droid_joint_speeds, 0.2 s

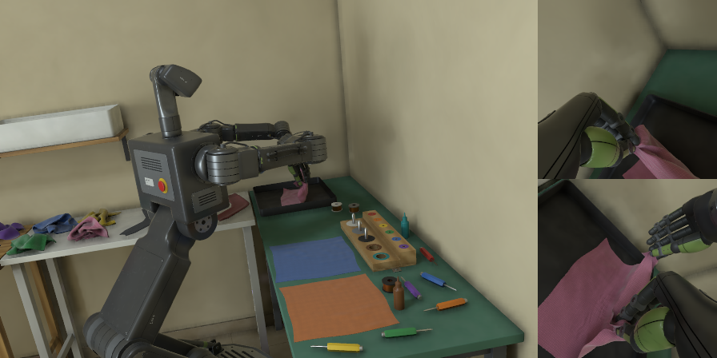R joints 86 13 -95 78 -121 54 -153, 596 31 95, 16 -17 -97, 72 69 0, 0, tips 14 39 124, 21 50 125, 5 51 127, -13 46 122, -28 49 109. L joints 89 12 -96 50 -123 67 -111, 708 134 119, 3 1 -100, -92 -38 -3, 0, tips 12 -45 124, 22 -50 125, 3 -51 127, -13 -47 122, -28 -48 110. Torso joints 353. Base. Camera -694 -1220 663, 64 71 -29, 71 -69 -12

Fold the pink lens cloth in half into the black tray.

[-0.01, 0.08, 0.01, -0.05, 0.07, -0.07, -0.14, 1.00, 0.000, 0.000, 0.000, 0.000, 0.000, 0.000, 0.000, 0.000, 0.000, 0.000, 0.000, 0.000, 0.000, 0.000, 0.000, 0.00, -0.11, 0.00, -0.17, 0.00, -0.05, -0.09, 1.00, 0.000, 0.000, 0.000, 0.000, 0.000, 0.000, 0.000, 0.000, 0.000, 0.000, 0.000, 0.000, 0.000, 0.000, 0.000, 0.000, 0.000, 0.000, 0.00]
